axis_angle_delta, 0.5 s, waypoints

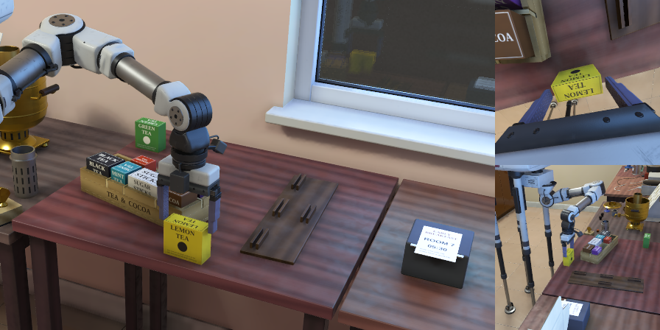R 535 -300 82, -1 -1 -100, 7 -100 1, 100. Base. Camera -468 -976 750, 80 44 -41, 50 -86 5

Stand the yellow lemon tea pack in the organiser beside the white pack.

position: 0.0 0.0 0.7; rotation: 0.46 -0.89 0.00 0.2; gripper: 8.5
